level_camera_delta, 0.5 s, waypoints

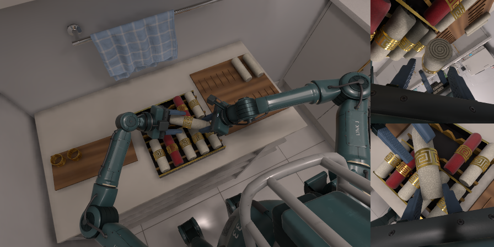R 73 754 366, -56 82 13, 24 0 97, 38. L -16 742 373, 82 52 26, 19 -67 72, 62. Base. Camera 893, 0 90 44, 100 0 0

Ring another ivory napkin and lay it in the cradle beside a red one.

R438523528501560500489 L321515457515500568493 B500500500
